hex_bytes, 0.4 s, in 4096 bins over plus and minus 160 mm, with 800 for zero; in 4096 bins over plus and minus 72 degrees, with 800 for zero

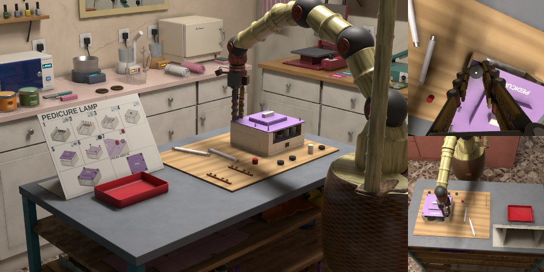R 131 703 2397, 0 100 1, 40 -1 92, 25. Base. Camera 844, 0 31 95, 100 0 0

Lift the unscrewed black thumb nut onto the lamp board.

7FB7FC80180A80440DDAB800800800
